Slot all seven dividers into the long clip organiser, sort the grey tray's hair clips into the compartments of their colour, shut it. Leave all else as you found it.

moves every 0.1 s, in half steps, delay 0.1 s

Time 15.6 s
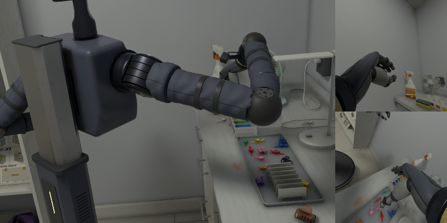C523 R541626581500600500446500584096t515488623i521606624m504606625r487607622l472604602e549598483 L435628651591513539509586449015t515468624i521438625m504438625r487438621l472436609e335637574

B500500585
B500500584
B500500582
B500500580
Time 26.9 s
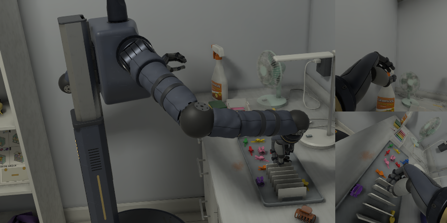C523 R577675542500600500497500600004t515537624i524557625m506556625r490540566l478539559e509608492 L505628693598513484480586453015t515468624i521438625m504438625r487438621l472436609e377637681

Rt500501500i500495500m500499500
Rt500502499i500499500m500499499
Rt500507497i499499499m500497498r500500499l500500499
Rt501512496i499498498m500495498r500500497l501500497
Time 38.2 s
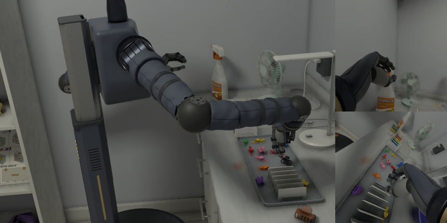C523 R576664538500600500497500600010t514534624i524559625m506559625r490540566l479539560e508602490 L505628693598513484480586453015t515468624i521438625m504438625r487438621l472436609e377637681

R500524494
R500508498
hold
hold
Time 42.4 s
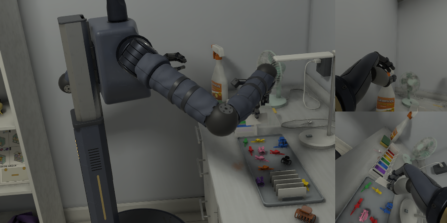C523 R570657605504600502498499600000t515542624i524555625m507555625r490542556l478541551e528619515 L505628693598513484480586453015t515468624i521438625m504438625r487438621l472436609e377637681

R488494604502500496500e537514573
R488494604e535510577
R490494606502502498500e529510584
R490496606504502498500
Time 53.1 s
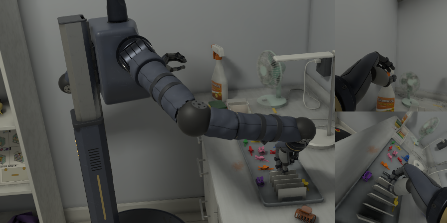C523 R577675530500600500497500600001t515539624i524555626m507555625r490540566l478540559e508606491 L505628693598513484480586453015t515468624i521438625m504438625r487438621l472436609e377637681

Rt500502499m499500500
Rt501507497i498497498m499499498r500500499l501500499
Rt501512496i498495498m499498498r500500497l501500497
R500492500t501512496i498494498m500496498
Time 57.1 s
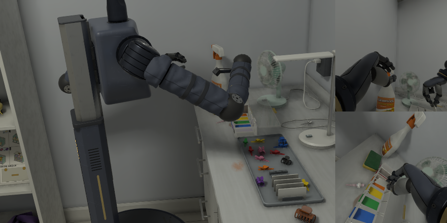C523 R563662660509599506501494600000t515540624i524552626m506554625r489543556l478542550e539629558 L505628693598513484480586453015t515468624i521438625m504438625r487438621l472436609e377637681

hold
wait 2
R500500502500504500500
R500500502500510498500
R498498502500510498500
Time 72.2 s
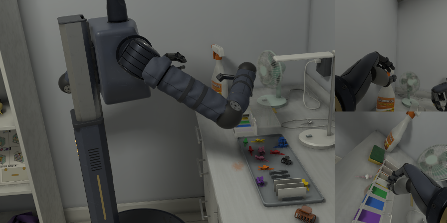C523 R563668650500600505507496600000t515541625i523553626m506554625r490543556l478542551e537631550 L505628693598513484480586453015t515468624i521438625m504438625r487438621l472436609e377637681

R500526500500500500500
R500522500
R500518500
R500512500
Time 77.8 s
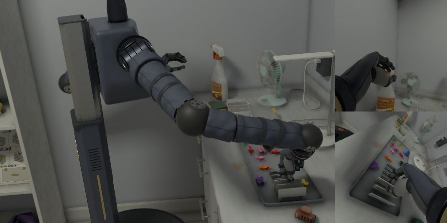C523 R577675517500600500497500600010t514534625i524559625m506560625r490540566l479539560e507606490 L505628693598513484480586453015t515468624i521438625m504438625r487438621l472436609e377637681

Rt501506500i500495500m500496500
hold
Rt500506500i500495500m500496500
Rt500505500i500495500m500496500
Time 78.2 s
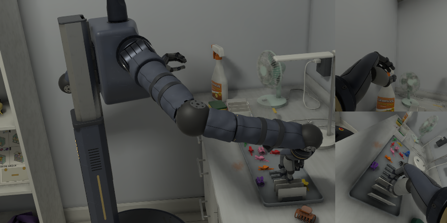C523 R577675517500600500497500600002t515538625i524556626m506557625r490540566l479539560e507606490 L505628693598513484480586453015t515468624i521438625m504438625r487438621l472436609e377637681

Rt500501499i500499499m500496500
Rt500503499i499498499m501500500
Rt501508497i499496499m500499499l500500499
Rt501513496i499494499m500497498r500500497l500500497
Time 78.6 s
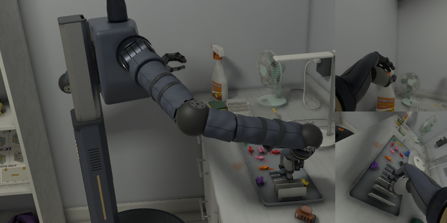C523 R577675517500600500497500600000t515539625i524554625m506554626r490540566l479539560e507606490 L505628693598513484480586453015t515468624i521438625m504438625r487438621l472436609e377637681

R498494502t501514495i498493497m499495497l501500497
R498480502i498493497r500500497
R500466500r500500497l501501497
R500454500t501512496
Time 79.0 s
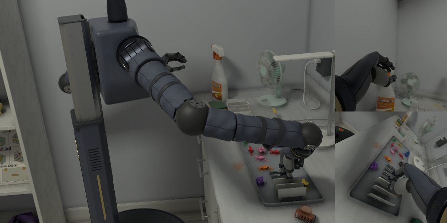C523 R577673518500600500497500600000t515541624i524554626m506554625r490540563l479539557e507605490 L505628693598513484480586453015t515468624i521438625m504438625r487438621l472436609e377637681

R498444510r500500497l500500498
R497440532r500501497l500500498
R493452560502500498500
R489474588502502498500
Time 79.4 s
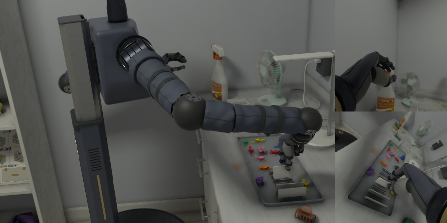C523 R577662520500600500497500600000t515541625i524553626m506555625r490540559l479540554e505600488 L505628693598513484480586453015t515468624i521438625m504438625r487438621l472436609e377637681

R486490602502502498500r500501498l500501498
R486496606502502498500
R488496606502502498500
R488496606504502498500r500501499l500501499e520520516
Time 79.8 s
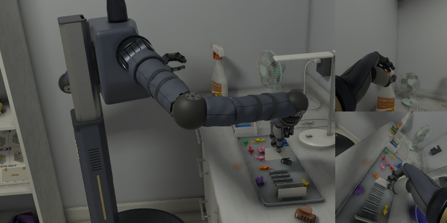C523 R574658541502600500498500600000t515541625i524553626m506555625r490541557l478541551e505600488 L505628693598513484480586453015t515468624i521438625m504438625r487438621l472436609e377637681

R486494606
R486494606502502498500
R486496606502502498500
R488494606502502496500
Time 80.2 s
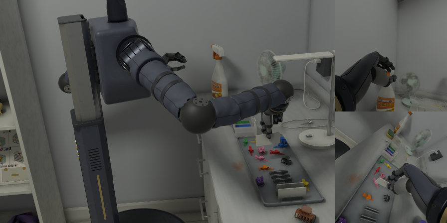C523 R571657564503600502500498600000t515541625i524553626m506555625r490542556l478542551e511606492 L505628693598513484480586453015t515468624i521438625m504438625r487438621l472436609e377637681

R488494606502502496500
R486494606502502498500
R486494606502502498500
R486494606502502498500
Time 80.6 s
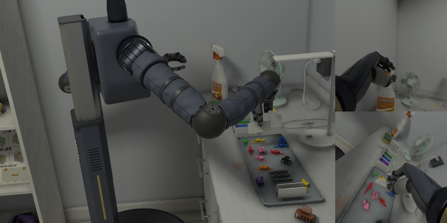C523 R569656587505600503501497600000t515541625i524553626m506555625r490542556l478542551e519614502 L505628693598513484480586453015t515468624i521438625m504438625r487438621l472436609e377637681

R488494606504502498500
R488494606504502496500e543524567
R486496606
R486494606502502498500
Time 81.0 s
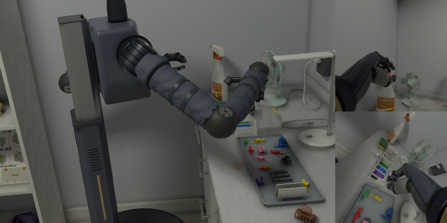C523 R566655610506600504502496600000t515541625i524553626m506555625r490542556l478542551e528621516 L505628693598513484480586453015t515468624i521438625m504438625r487438621l472436609e377637681

R486494604502502498500
R486496600502502496500
R489504582
R493520556
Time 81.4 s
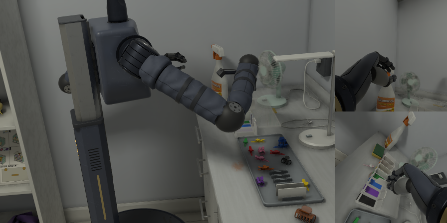C523 R563654633508600505504495600000t515541625i524553626m506555625r490542556l478542551e536626534 L505628693598513484480586453015t515468624i521438625m504438625r487438621l472436609e377637681

R496530528
R498528510
R498522502
R498520500
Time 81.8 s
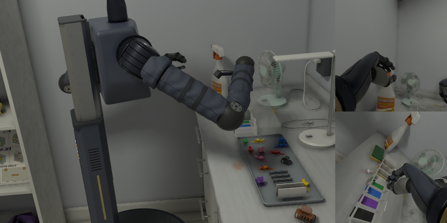C523 R562659641508600505504495600000t515541625i524553626m506555625r490542556l478542551e536629540 L505628693598513484480586453015t515468624i521438625m504438625r487438621l472436609e377637681

R500514500
hold
R500502498
hold
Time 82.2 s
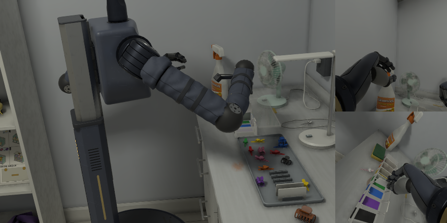C523 R562662641509599505504494600000t515541625i524553626m506555625r490542556l478542551e535630540 L505628693598513484480586453015t515468624i521438625m504438625r487438621l472436609e377637681

R500500500
hold
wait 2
R500498500500506500500
R500498500500508502500
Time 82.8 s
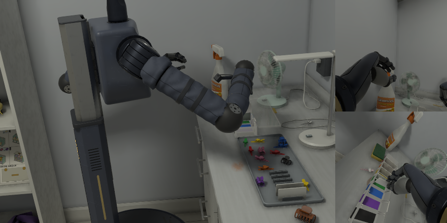C523 R562662641509599505504494600000t515541625i524553626m506555625r490542556l478542551e535630540 L505628693598513484480586453015t515468624i521438625m504438625r487438621l472436609e377637681

R500500500500506502500
hold
hold
hold
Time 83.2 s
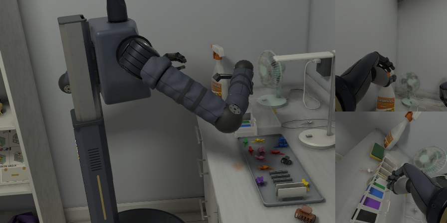C523 R562662641508600505508494600000t515541625i524553626m506555625r490542556l478542551e535630540 L505628693598513484480586453015t515468624i521438625m504438625r487438621l472436609e377637681

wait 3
R500502498
R502506498
R502508500
R500510500
R498508500500500502500
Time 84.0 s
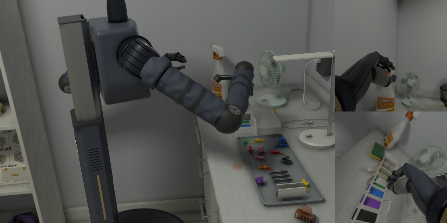C523 R563663641508600505508494600000t515541625i524553626m506555625r490542556l478542551e535631540 L505628693598513484480586453015t515468624i521438625m504438625r487438621l472436609e377637681

R498506500500500504500
R500504500
R502504500500500504500t502511496i498493497m500494497r499501500
R502506500500500506500
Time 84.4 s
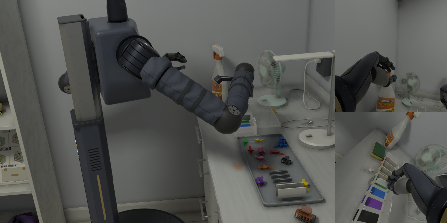C523 R562665641506600505508494600000t515541625i524553626m506555625r490542556l478542551e534631540 L505628693598513484480586453015t515468624i521438625m504438625r487438621l472436609e377637681

R502506500500500506500
R502506500
hold
hold
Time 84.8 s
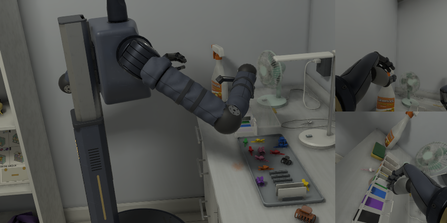C523 R563666641502600505508495599000t515541624i524553625m506554625r489543556l478542551e534631541 L505628693598513484480586453015t515468624i521438625m504438625r487438621l472436609e377637681

hold
R502508500500500506500
R504518500498500510500
R502526500
R500528500
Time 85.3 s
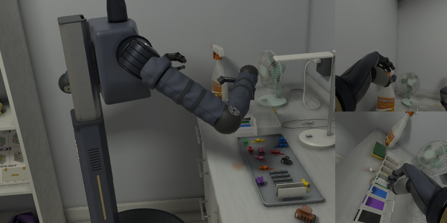C523 R563668641499600505509495600000t515541624i524553625m506554625r489543556l478542551e534632542 L505628693598513484480586453015t515468624i521438625m504438625r487438621l472436609e377637681

R500526500
R500522500
R500516500
R500512500
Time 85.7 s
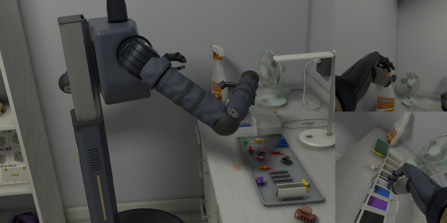C523 R563673641498600504509496600000t515541624i524553625m506554625r489543556l478542551e533634542 L505628693598513484480586453015t515468624i521438625m504438625r487438621l472436609e377637681

hold
hold
R500504500500500502500
hold
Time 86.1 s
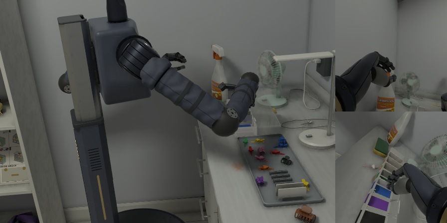C523 R563675641498600504509496600000t515541624i524553625m506554624r489543556l478542551e533634542 L505628693598513484480586453015t515468624i521438625m504438625r487438621l472436609e377637681

hold
R500500500t502509497i499495498m500496498
R500496500t501503499i500498499m500499499
R500490500t500499500i500501500m500501500
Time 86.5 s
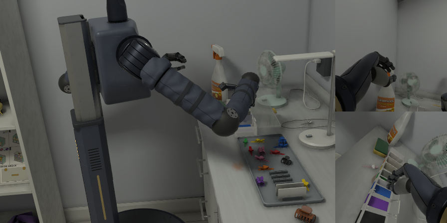C523 R563675641497600505509496600000t515540625i524553625m506554624r489543556l478542551e533634542 L505628693598513484480586453015t515468624i521438625m504438625r487438621l472436609e377637681

R500482500t500498500i500502500m500502500
R500466498t500497500i500503500m500503500
R502454492t500496500i500504500m500504500
R505456464t500496500m500502500r500499502l500499501
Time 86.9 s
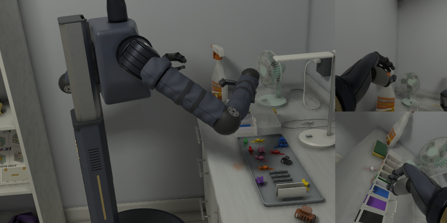C523 R563669641497600505509496600004t515538625i524556625m506557624r489543556l478542551e534633542 L505628693598513484480586453015t515468624i521438625m504438625r487438621l472436609e377637681

R507468430498498500500r500498504l500499504
R510482406i500501500m500500501r500499503l501498506
R510494398500498500500r500499506l501500504
R510498396500496500500l501500502
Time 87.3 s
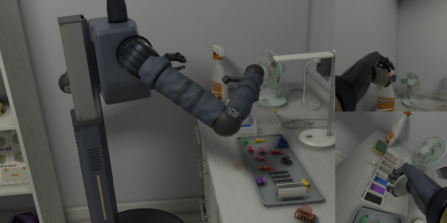C523 R565663625498600504508496600009t515534625i524559625m506559625r490541560l478540555e533629531 L505628693598513484480586453015t515468624i521438625m504438625r487438621l472436609e377637681

R512498398498496500500r500499505l500500502
R512500398498496500500r500500502
R512500396r500500502l500500502
R512498396498498500500
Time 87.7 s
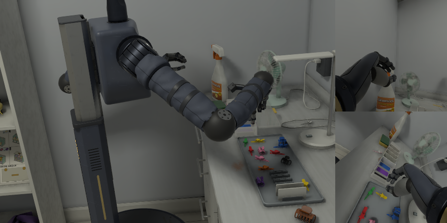C523 R567663603498600503505497600009t515534625i524559625m506559626r490540565l478540558e526623514 L505628693598513484480586453015t515468624i521438625m504438625r487438621l472436609e377637681

R512498396498498500500e465460441
R512500396498496500500l501499501e465458445
R512500396
R510500398498498500500
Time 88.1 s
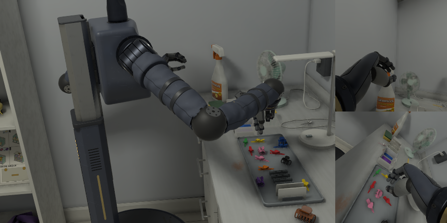C523 R570663580499600503503497600009t515534625i524559625m506559626r490540566l478539559e517615501 L505629693598513484480586453015t515468624i521438625m504438625r487438621l472436609e377637681

R512498398498498500500
R512498396498496500500
R512498396
R510500396498498500500
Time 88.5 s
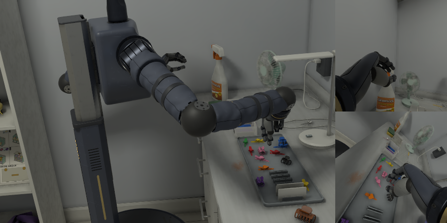C523 R572662557499600502501498600009t515534625i524559625m506559626r490540566l479539560e510608493 L505628693598513484480586453015t515468624i521438625m504438625r487438621l472436609e377637681

R510500398498498500500
R510498398498496500500
R512498398
R512500398498498500500
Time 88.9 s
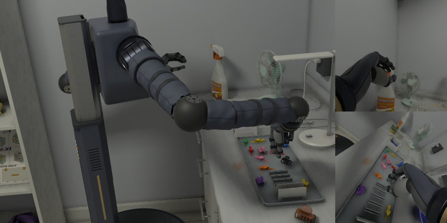C523 R575662535499600501499499600009t515534625i524559625m506559626r490540566l479539560e505602488 L505628693598513484480586453015t515468624i521438625m504438625r487438621l472436609e377637681

R510500402498496500500
R509506416
R507514438
R505526462
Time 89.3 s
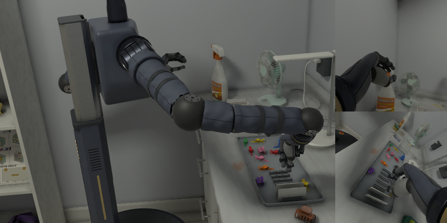C523 R577663515500600501497499600009t515534625i524559625m506559626r490540566l479539559e505600488 L505628693598513484480586453015t515468624i521438625m504438625r487438621l472436609e377637681

R504532482e506506506
R500522494e506504504
hold
hold
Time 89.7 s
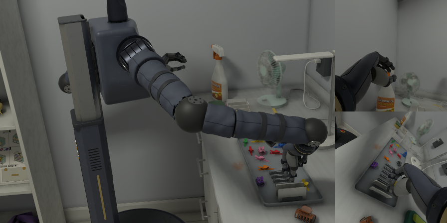C523 R577668512499600500497500600009t515534625i524559625m506559626r490540566l479539559e506602489 L506628693598513484480586453015t515468624i521438625m504438625r487438621l472436609e377637681

hold
hold
R500514500
R500526500500500498500
R498526500
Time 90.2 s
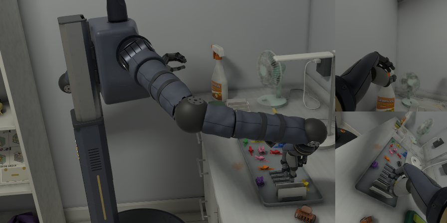C523 R577669512500600500497500600009t515534625i524559625m506559626r490540566l479539559e506603489 L505628693598513484480586453015t515468624i521438625m504438625r487438621l472436609e377637681

R498520500
R500518500
R500516500
hold
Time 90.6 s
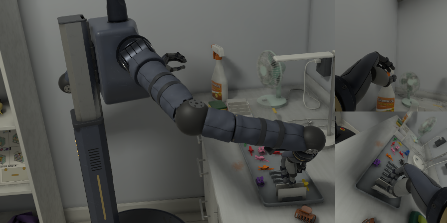C523 R577674512500600500497500600009t515534625i524559625m506559626r490540566l479539559e507605490 L505628693598513484480586453015t515468624i521438625m504438625r487438621l472436609e377637681

R500502500
hold
hold
Rt500506500i500495500m500494500
hold
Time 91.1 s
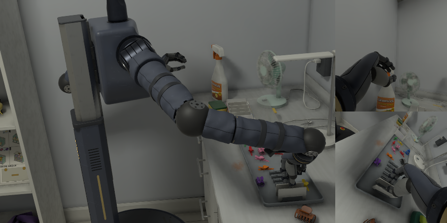C523 R577675512500600500497500600009t515534625i524559625m506559626r490540566l479539559e507606490 L505628693598513484480586453015t515468624i521438625m504438625r487438621l472436609e377637681

Rt500506500i500494500m500494500
Rt500502499i499498499m500499499
Rt501506498i499498499m500497498r500500499l500500499
Rt501511496i499497498m499496497r500500497l500500497
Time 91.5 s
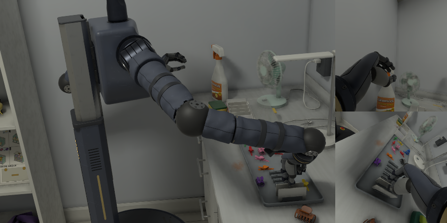C523 R577675512500600500497500600000t515539625i524554625m507554626r490540566l479539559e507606490 L505628693598513484480586453015t515468624i521438625m504438625r487438621l472436609e377637681

Rt502512495i499495498m499495497l501500497
Rt501511496r500500497l501501497
R500492500m500494497r500500497
R500480500m500494498l500501498
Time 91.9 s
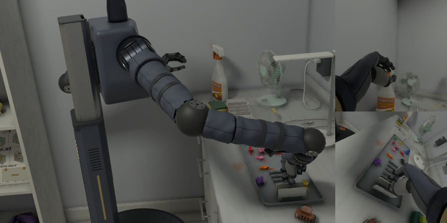C523 R577675512500600500497500600000t515541624i524554625m506554625r490540563l479540556e507606490 L505628693598513484480586453015t515468624i521438625m504438625r487438621l472436609e377637681

R500466500r500500497l500500498
R500456502
R498446512r500501497l500501498
R494440528
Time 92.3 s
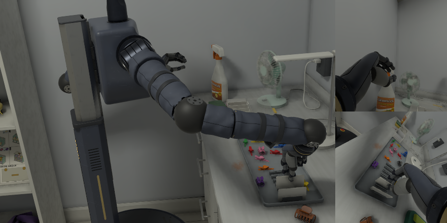C523 R577667512500600500497500600000t515540624i524554625m506553625r490540559l479540553e506603489 L505628693598513484480586453015t515468624i521438625m504438625r487438621l472436609e377637681

R493452554
R489474582502502500500r500501498l500501498
R488490600502502498500
R486496604502502498500
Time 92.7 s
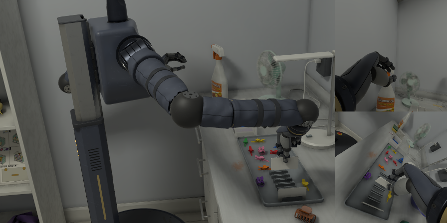C523 R575659526501600500498500600000t515540624i524554625m506553625r490541557l478542551e504598487 L505628693598513484480586453015t515468624i521438625m504438625r487438621l472436609e377637681

R486496604504502498500r500502499
R486494604504502498500e512510508
R486494604502504498500
R488494604502504496500
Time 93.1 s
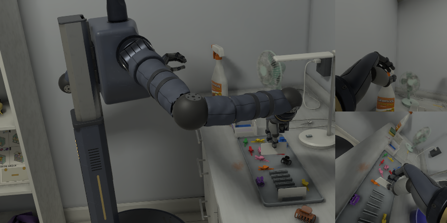C523 R572658548502600501499499600000t515540624i524554625m506553625r490543556l478542550e505600488 L505628693598513484480586453015t515468624i521438625m504438625r487438621l472436609e377637681

R486496604
R486494604502502498500
R488494604504502498500
R488494604504502498500
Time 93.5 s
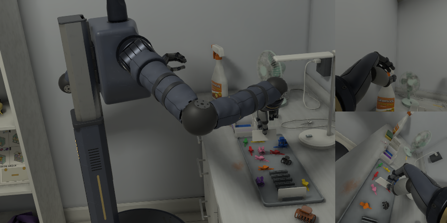C523 R570657571504600502501498600000t515540624i524554625m506553625r490543556l478542550e511607493 L505628693598513484480586453015t515468624i521438625m504438625r487438621l472436609e377637681

R486494604502502498500
R486494604502502496500
R486494604
R486494604502502498500
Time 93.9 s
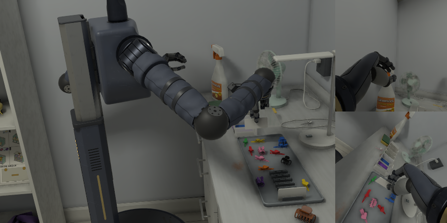C523 R567655593506600504503496600000t515540624i524554625m506553625r490543556l478542550e519616503 L505628693598513484480586453015t515468624i521438625m504438625r487438621l472436609e377637681

R486494604502504498500
R486496604
R486496602502502498500
R488494596502502496500e537516575
